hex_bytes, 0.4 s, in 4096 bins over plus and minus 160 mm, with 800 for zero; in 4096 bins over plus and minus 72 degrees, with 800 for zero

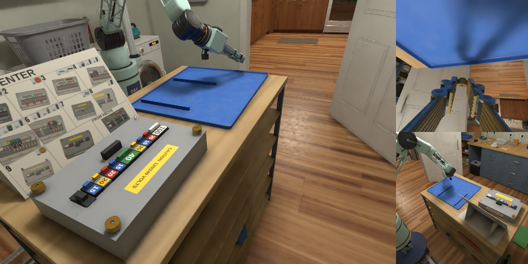R 169 339 1146, 67 56 48, -58 -1 82, 24. Base. Camera 1312, -5 55 83, 100 9 0

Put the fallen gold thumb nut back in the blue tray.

A5F597541806801806FF4800800800
